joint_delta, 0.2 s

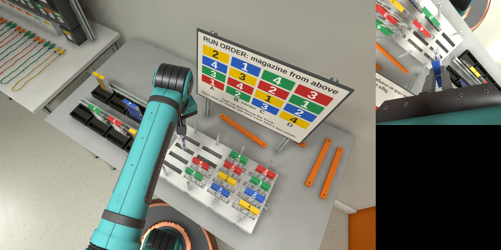R joints -21 -21 107 0 94 -40, 408 133 249, -1 1 -100, -87 49 1, 13. Base. Camera 154 -116 905, 37 31 -88, 59 -81 -3

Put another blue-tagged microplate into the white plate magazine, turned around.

R598516511499475202487
